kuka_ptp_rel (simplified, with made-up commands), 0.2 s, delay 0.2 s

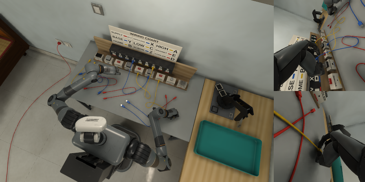R joints -6 40 -30 115 -23 -96 57, 433 -379 807, -18 -51 -84, 84 -52 14, 1, tips 17 32 107, 25 55 108, 6 44 73, -13 40 65. L joints 8 58 -6 133 69 -59 -40, 536 197 1006, 54 0 -84, -23 96 -15, 15, tips 18 -24 108, 26 -68 109, 6 -43 74, -13 -40 66. Torso joints 645. Base. Camera 95 -193 2108, 31 14 -94, 41 -91 0

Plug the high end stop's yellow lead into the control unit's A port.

R: PTP_REL {A1 2.03, A2 0.98, A3 -0.44, A4 4.97, A5 1.22, A6 -1.13, A7 -5.09}
R: GRIP(0.4)
R: SET_thumb({thumb_x -1.0, thumb_y -4.9, thumb_z 3.1})
R: SET_index({index_x 0.0, index_y 4.0, index_z 3.0})
R: SET_middle({middle_x 0.0, middle_y 0.0, middle_z -1.0})
R: SET_ring({ring_x 0.0, ring_y 0.0, ring_z -1.6})
L: PTP_REL {A1 0.07, A2 0.01, A3 -0.01, A4 -0.04, A5 0.04, A6 -0.03, A7 0.01}
L: GRIP(15.4)
